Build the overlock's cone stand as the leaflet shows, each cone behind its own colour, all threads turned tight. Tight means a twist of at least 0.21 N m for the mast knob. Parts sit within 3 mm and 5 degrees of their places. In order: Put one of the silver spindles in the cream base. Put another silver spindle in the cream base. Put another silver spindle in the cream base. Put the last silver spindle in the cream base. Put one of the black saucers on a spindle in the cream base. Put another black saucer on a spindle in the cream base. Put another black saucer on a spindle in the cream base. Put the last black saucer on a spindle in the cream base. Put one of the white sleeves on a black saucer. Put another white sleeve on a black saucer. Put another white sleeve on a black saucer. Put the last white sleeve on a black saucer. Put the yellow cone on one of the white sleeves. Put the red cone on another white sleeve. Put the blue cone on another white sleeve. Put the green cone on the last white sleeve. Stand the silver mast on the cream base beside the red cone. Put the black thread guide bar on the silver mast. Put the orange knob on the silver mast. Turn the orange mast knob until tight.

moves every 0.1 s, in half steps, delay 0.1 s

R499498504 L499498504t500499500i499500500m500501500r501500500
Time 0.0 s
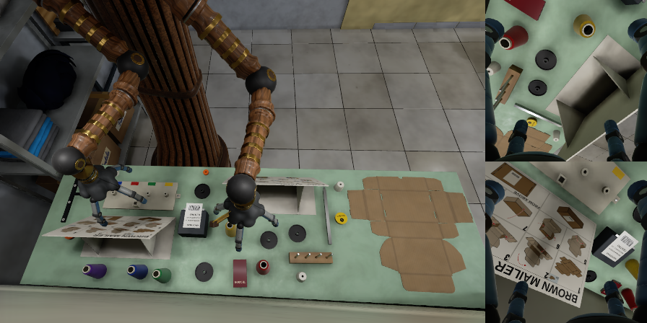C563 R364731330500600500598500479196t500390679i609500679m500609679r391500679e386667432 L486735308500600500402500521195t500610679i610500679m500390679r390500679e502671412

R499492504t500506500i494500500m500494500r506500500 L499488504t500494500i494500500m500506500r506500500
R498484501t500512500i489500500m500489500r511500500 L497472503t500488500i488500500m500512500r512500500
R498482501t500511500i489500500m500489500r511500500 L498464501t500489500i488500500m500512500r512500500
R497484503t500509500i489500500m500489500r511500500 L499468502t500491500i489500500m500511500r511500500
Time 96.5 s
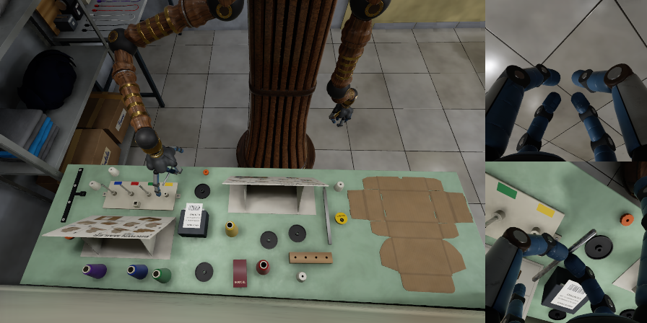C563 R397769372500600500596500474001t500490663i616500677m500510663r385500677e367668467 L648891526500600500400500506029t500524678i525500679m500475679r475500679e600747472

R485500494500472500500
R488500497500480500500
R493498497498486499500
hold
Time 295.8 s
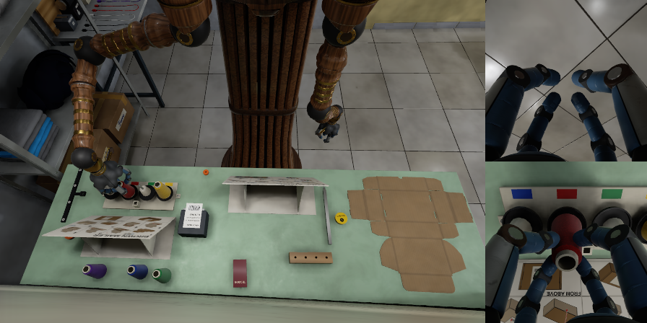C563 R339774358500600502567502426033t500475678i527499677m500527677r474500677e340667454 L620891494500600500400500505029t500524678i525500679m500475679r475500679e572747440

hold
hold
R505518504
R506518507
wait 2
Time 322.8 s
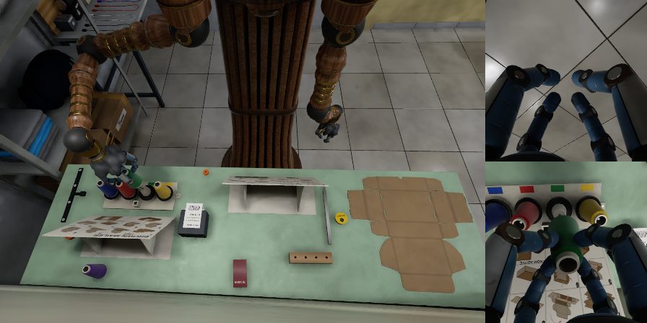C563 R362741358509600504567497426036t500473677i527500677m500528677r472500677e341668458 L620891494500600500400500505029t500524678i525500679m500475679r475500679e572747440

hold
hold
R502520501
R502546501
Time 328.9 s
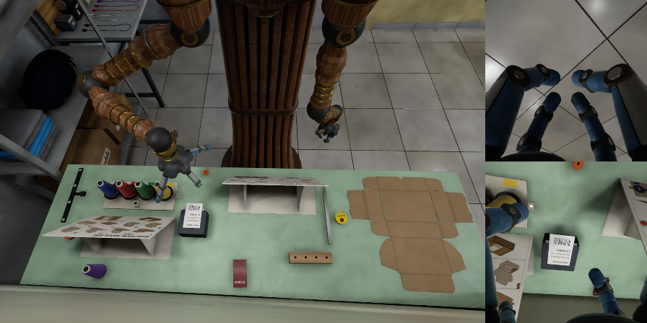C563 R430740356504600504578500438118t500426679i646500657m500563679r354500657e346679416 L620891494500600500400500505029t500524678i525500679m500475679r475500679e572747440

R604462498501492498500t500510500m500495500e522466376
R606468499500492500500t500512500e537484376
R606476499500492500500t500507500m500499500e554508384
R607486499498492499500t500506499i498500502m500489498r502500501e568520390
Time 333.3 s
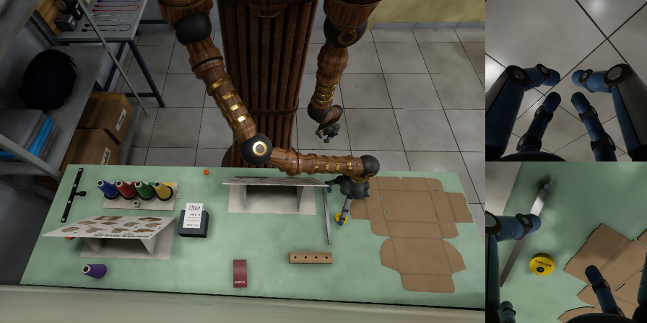C563 R596791350499600500596501473096t500442679i643500660m500557678r354500657e496691355 L620892494500600500400500505029t500524678i525500679m500475679r475500679e572747440

R476530500e484516502
R473528501
R477526503
R483524503
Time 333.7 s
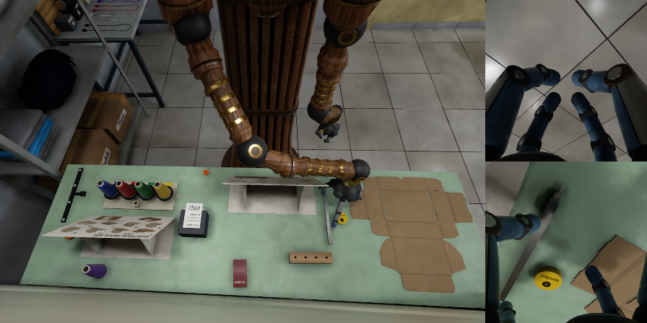C563 R591798350499600500596501473096t500442679i643500660m500557678r354500657e492695355 L620891494500600500400500505029t500524678i525500679m500475679r475500679e572747440

R489522504
R497522503
R499516502
hold
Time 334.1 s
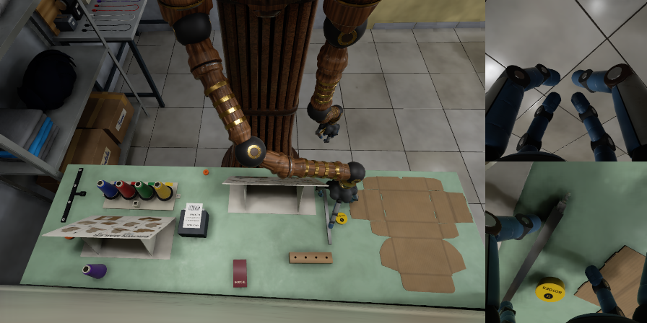C563 R590803350499600500596501473096t500442679i643500660m500557678r354500657e492697357 L620891494500600500400500505029t500524678i525500679m500475679r475500679e572747440

R497500501
hold
hold
hold
hold
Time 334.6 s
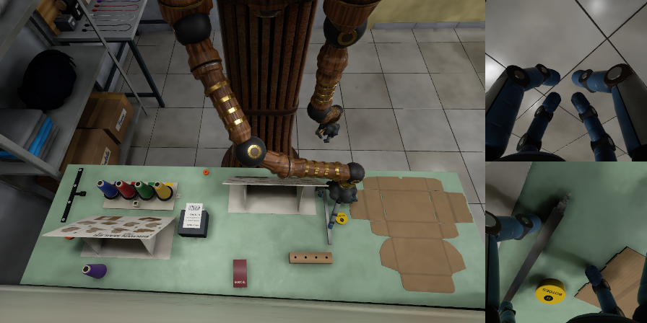C563 R590803350499600500596501473096t500442679i643500660m500557678r354500657e492698357 L620891494500600500400500505029t500524678i525500679m500475679r475500679e572747440

R497498503
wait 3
Rt500505500i503500497m500495500
Rt500511500m500489500
Rt500511500m500489500
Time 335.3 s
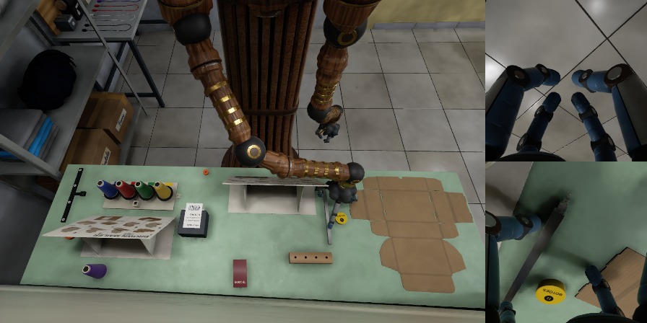C563 R589803350499600500596501473094t500443679i643500660m500557678r354500657e492698357 L620891494500600500400500505029t500524678i525500679m500475679r475500679e572747440

Rt500511500i503500497m500489500
Rt500496500m500489500
Rm500489500
Rm500489500
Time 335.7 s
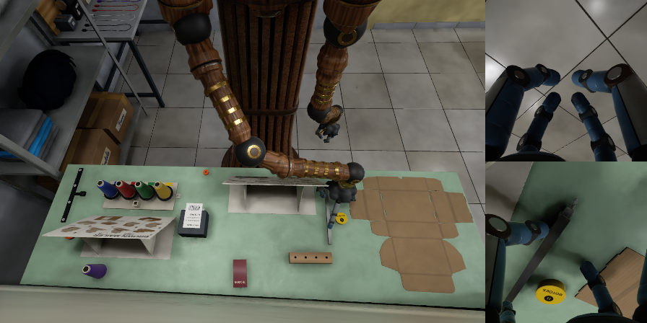C563 R589803350499600500596501473070t500454679i642500661m500543679r354500657e492698357 L620891494500600500400500505029t500524678i525500679m500475679r475500679e572747440

Rm500488500
Rm500488500
Rm500488500
Rt500508499i503500497m500493497r501500501
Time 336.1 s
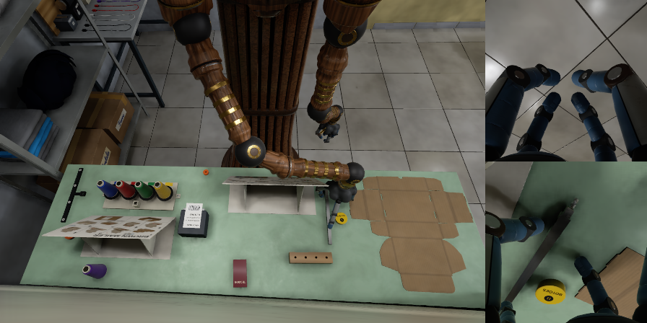C563 R589803350499600500596501473064t500447679i642500661m500530679r354500657e492698357 L620891494500600500400500505029t500524678i525500679m500475679r475500679e572747440

Rt500502500i504500496m500498500r500501500
Rt500506500m500498500
Rt500508501
Rt500511500
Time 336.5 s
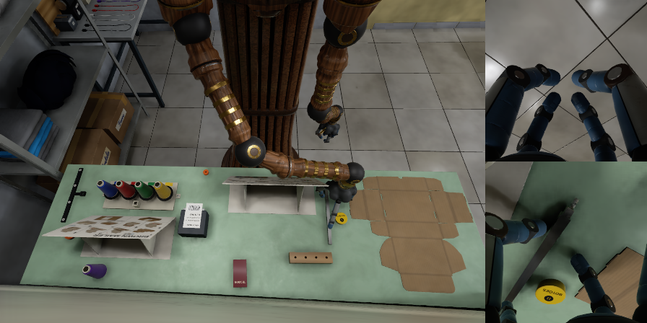C563 R589803350499600500596501473052t500452679i641500662m500523679r355501658e492698357 L620891494500600500400500505029t500524678i525500679m500475679r475500679e572747440

Rt500512500r499499499
Rt500506498i504500496m500490496r500499500
Rt500513494i501500499m500478488r503499503
Rt500521489i497500502m500468479r507500506
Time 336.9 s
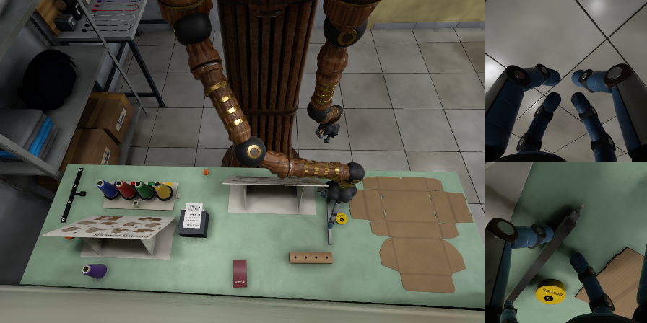C563 R589803350499600500596501473034t500464678i641500662m500518677r355500659e492698357 L620891494500600500400500505029t500524678i525500679m500475679r475500679e572747440

Rt500519490i494500504m500474481r510500508
Rt500511494i494500504m500487490r509500507
Rt500508496i497500502m500485491r508500506
Rt500503499i500499500m500496497r507500505
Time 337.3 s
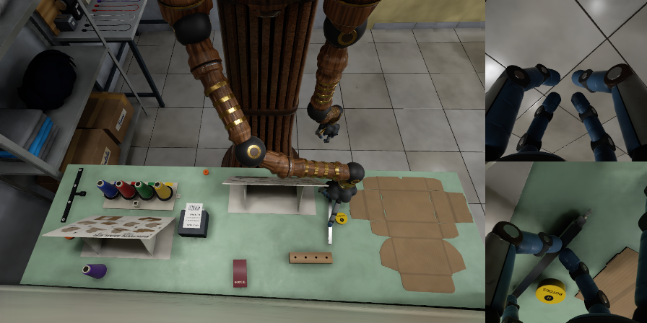C563 R589803350499600500596501473000t500481669i629500671m500495663r365500667e492698357 L620891494500600500400500505029t500524678i525500679m500475679r475500679e572747440

R499498502t500505499i502500499r507500504
Rt500505499m500492497r504500503
Rt500494508i520500484m500527516r484500487
Rt500498507i518500486r481500484
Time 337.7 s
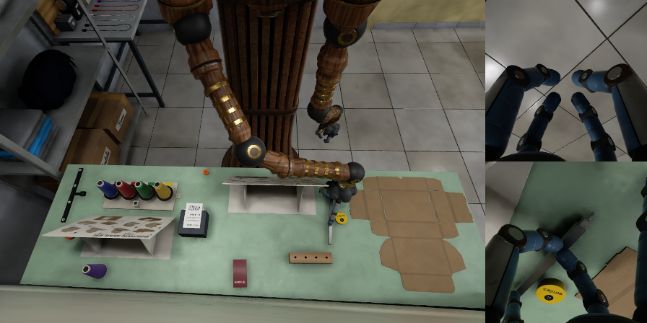C563 R589802350499600500596501473000t500480672i629500671m500494664r370500670e492697357 L620891494500600500400500505029t500524678i525500679m500475679r475500679e572747440

Rt500499506r484500487
Rm500523511r494500495
Rt500500501m500523511r497500497
Rm500512505
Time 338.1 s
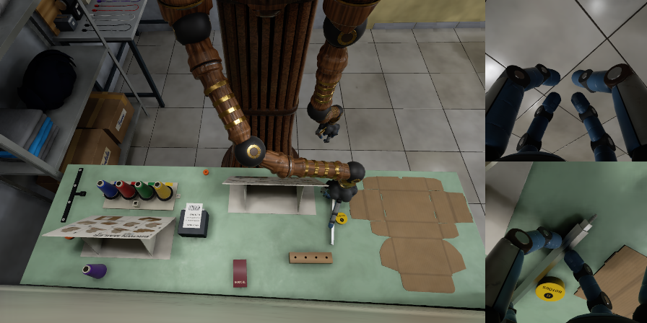C563 R590802350499600500596500473017t500478679i646500658m500515676r354500657e492697357 L620891494500600500400500505029t500524678i525500679m500475679r475500679e572747440

Rt500506500m500499501
Rt500506500m500494500
Rt500506500m500492499
Rt500506500m500492499
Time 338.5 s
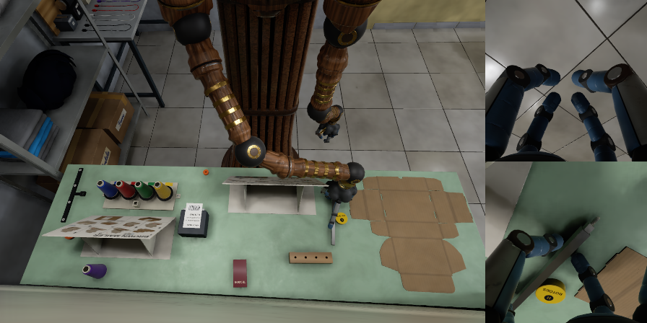C563 R590803350500600500596500473019t500483679i646500658m500522680r354500657e492698357 L620891494500600500400500505029t500524678i525500679m500475679r475500679e572747440

Rt500506500m500493499
Rt500506499m500493499
Rt500504497i499500500m500493496r502500502
Rt500509494i496500503m500486492r507500506
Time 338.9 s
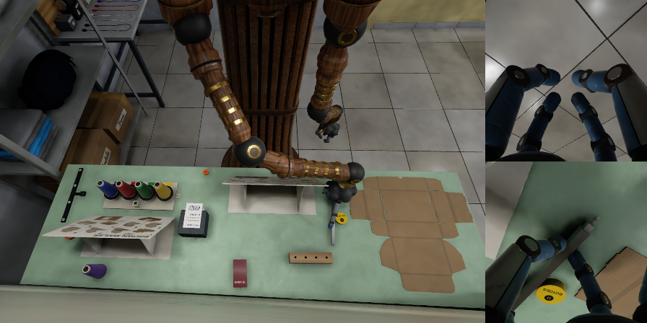C563 R590802350499600500596501473011t500487680i646500658m500517681r354500657e492698357 L620891494500600500400500505029t500524678i525500679m500475679r475500679e572747440

Rt500513491i493500506m500480487
R497498503i492500506m500482489r508500506
R495496502i492500506m500481489r508500506
R493496501t500513493i492500506r508500506
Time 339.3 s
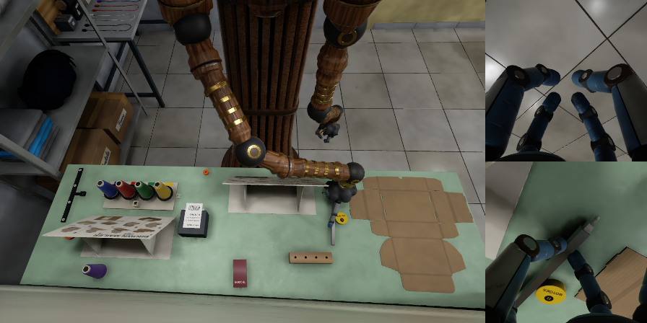C563 R589803350499600500596501473009t500488679i638500664m500516679r362500664e491698357 L620891494500600500400500505029t500524678i525500679m500475679r475500679e572747440

R493496501i492500505r508500505
R495498502i492500505r508500505
Ri492500505m499481489r508500505
R499500502i492500505r508500505
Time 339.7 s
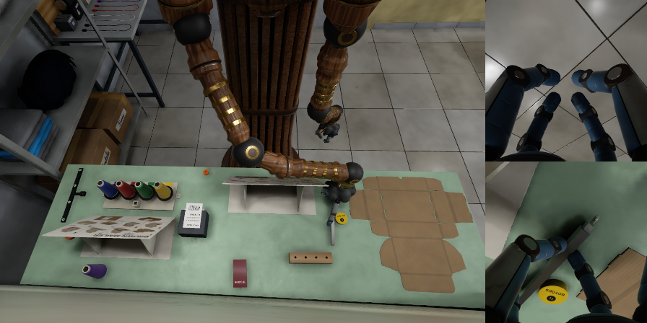C563 R588803350499600500596500473009t500488679i629500670m500516679r371500670e490698356 L620891494500600500400500505029t500524678i525500679m500475679r475500679e572747440

Ri491500505r509500505
Ri492500504r508500504
hold
Rt500510494i496500502m499485491r503500501
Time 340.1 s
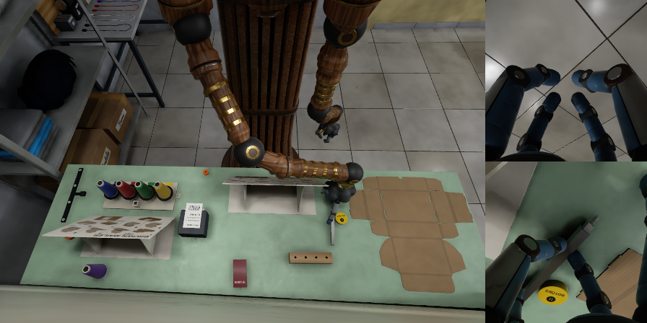C563 R588803350499600500596501473009t500488679i619500675m500516679r381500676e490698356 L620891494500600500400500505029t500524678i525500679m500475679r475500679e572747440

Rt500504498i501500500m500494497r499500500
Rt500499500i503500499m500501500r497500499
Rt500499500m500501500
Rt500498500m500502500
Rt500498499m500502499
Rt500494499i504500498m500505499r497500498
Rt500491500i514500491m500508500r486500491
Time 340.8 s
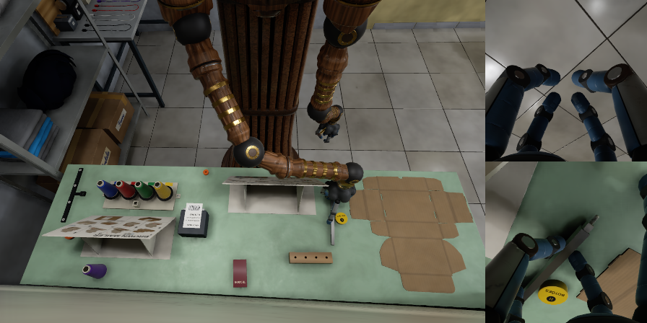C563 R588803350499600500596501473015t500484679i621500675m500518679r379500675e490698356 L620891494500600500400500505029t500524678i525500679m500475679r475500679e572747440

Ri516500490m500505500r484500490
Rt500496500i516500489r482500488
R498498504i513500490r487500491
R499498508501496498500i509500492r491500493
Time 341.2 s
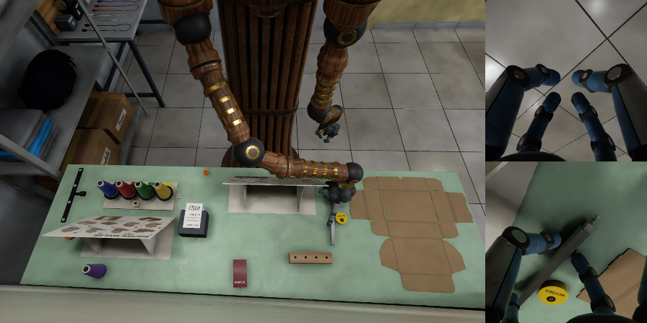C563 R588803350499600500596501473028t500476679i638500665m500524679r362500664e490698356 L620891494500600500400500505029t500524678i525500679m500475679r475500679e572747440

R500498515501492498500i506500495r495500496
R501498518500490500500
R502500516500490500500i502500499
R502500514500490500500
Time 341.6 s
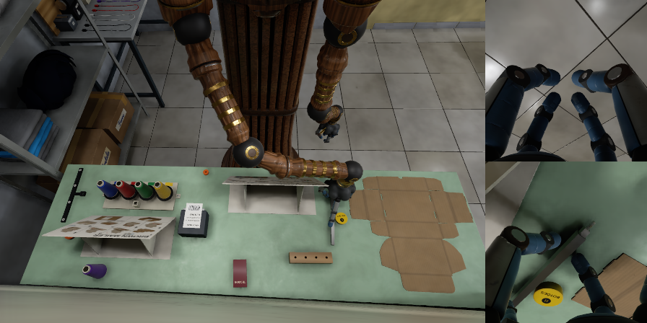C563 R589803353500600500598500478028t500476679i645500658m500524679r355500659e490698357 L620891494500600500400500505029t500524678i525500679m500475679r475500679e572747440

R501500513500492500500r498500498e509492500
R500498511500494500500e509492500
R500498509500496500500
R499500506
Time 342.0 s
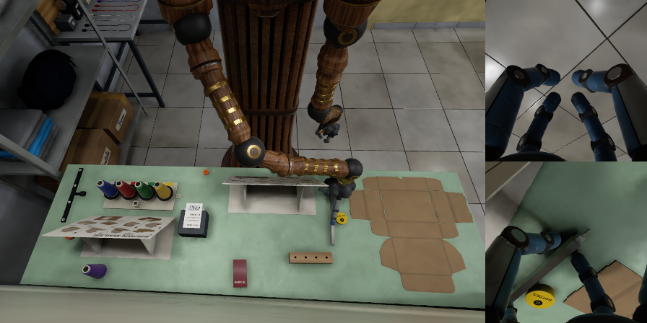C563 R589803355500600500599500484028t500476679i646500658m500524679r356500659e491697357 L620891494500600500400500505029t500524678i525500679m500475679r475500679e572746440

R498498504500498500500
hold
hold
Rt500502500m500498500r498500498
